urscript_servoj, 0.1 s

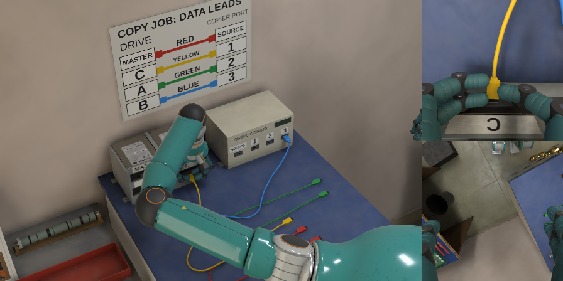R joints 162 73 -77 101 140 -115 -14, 334 -163 324, 0 0 -100, 0 100 0, 126, tips 0 -75 146, 12 74 147, -12 74 147. L joints 92 93 -55 92 93 -93 -43, 531 446 38, 10 7 -99, -40 91 2, 8, tips 0 14 129, 12 -12 130, -12 -12 129. Torso joints 380. Base. Camera -852 406 1290, 78 -1 -63, -4 -100 -4
servoj([2.8222, 1.2678, -1.3438, 1.7561, 2.4352, -2.0108, -0.2452]) # right
rq_move(0) # right
set_thumb([0.000, -0.075, 0.146]) # right
set_index([0.012, 0.074, 0.147]) # right
set_middle([-0.012, 0.074, 0.147]) # right
servoj([1.6052, 1.6225, -0.9528, 1.6062, 1.6293, -1.6211, -0.7467]) # left
rq_move(238) # left
set_thumb([0.000, 0.014, 0.129]) # left
set_index([0.012, -0.012, 0.130]) # left
set_middle([-0.012, -0.012, 0.129]) # left
set_torso([0.380])
set_base([0.000, 0.000, 0.0000])

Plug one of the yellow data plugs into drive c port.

servoj([2.8216, 1.2668, -1.3442, 1.7549, 2.4346, -2.0106, -0.2459]) # right
servoj([1.6080, 1.6138, -0.9537, 1.5905, 1.6232, -1.6241, -0.7552]) # left
rq_move(255) # left
set_thumb([0.000, 0.002, 0.122]) # left
set_index([0.012, 0.000, 0.123]) # left
set_middle([-0.012, -0.003, 0.125]) # left
